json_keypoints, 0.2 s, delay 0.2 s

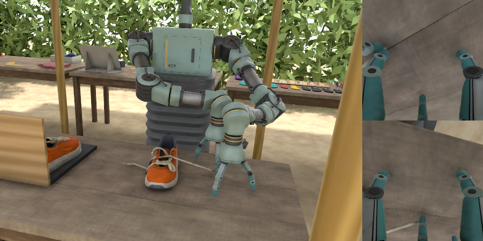R 374 188 19, 1 0 -100, 39 92 1, 142, tips 0 -82 147, 71 41 147, -73 42 146. L 547 237 21, 0 0 -100, 4 100 0, 142, tips 0 83 146, 72 -40 146, -70 -41 147. Base. Camera 1448 172 535, -94 -11 -32, -13 99 5
{"right": {"points": [372.4, 188.1, 139.1, 342.4, 113.6, 18.6, 405.6, 262.9, 19.7], "thumb": [0.0, -82.3, 147.0], "index": [71.5, 41.1, 146.6], "middle": [-72.7, 42.0, 146.1]}, "left": {"points": [546.2, 237.6, 141.0, 549.9, 318.3, 20.9, 543.4, 156.4, 21.1], "thumb": [0.0, 82.6, 146.2], "index": [71.6, -40.5, 146.2], "middle": [-70.5, -41.0, 146.6]}, "base": [0.0, 0.0, 0.000]}

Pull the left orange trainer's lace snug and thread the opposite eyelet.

{"right": {"points": [349.5, 183.8, 143.9, 320.3, 109.4, 23.1, 383.6, 258.6, 24.6], "thumb": [0.0, -82.8, 146.3], "index": [71.5, 41.0, 146.7], "middle": [-84.4, 48.8, 138.5]}, "left": {"points": [570.9, 239.5, 145.5, 574.9, 319.9, 25.1, 566.8, 158.0, 26.0], "thumb": [0.0, 82.8, 146.3], "index": [88.2, -47.4, 136.7], "middle": [-70.9, -40.3, 146.4]}}
